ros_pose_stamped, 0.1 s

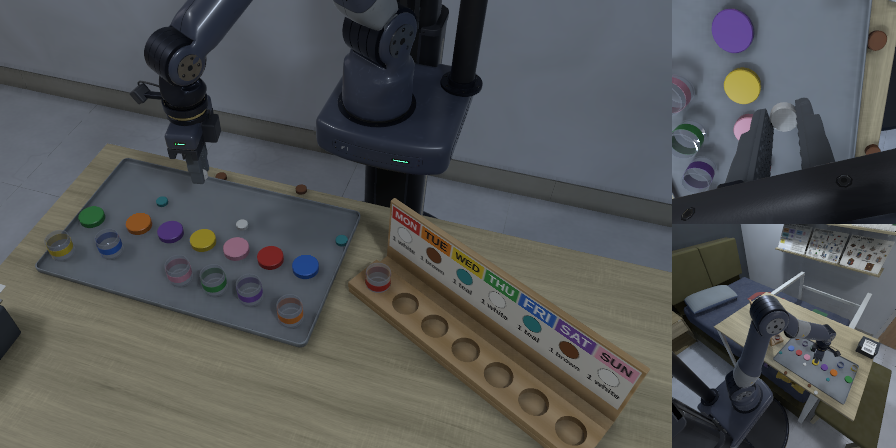R 440 -200 127, 1 -1 -100, -97 -24 0, 21. Base. Camera 1118 302 871, -63 -24 -74, -34 94 -1
pose: {position: {x: 0.4398, y: -0.1996, z: 0.1272}, orientation: {x: 0.787, y: -0.616, z: 0.005, w: 0.002}}
gripper: {position: 0.0211}
base: {forward: 0.0000, left: 0.0000, turn_left: 0.000}

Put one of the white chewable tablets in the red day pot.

pose: {position: {x: 0.4483, y: -0.1447, z: 0.1308}, orientation: {x: 0.806, y: -0.592, z: 0.004, w: -0.004}}
gripper: {position: 0.0181}
base: {forward: 0.0001, left: -0.0002, turn_left: 0.000}
